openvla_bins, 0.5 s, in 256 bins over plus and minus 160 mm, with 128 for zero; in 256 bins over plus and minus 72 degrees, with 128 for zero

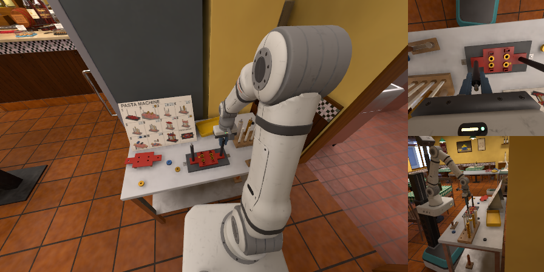R 103 37 738, 0 67 75, -98 16 -14, 17. Base. Camera 721, 0 -66 -75

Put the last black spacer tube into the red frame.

127 128 128 128 128 128 75 128 128 128
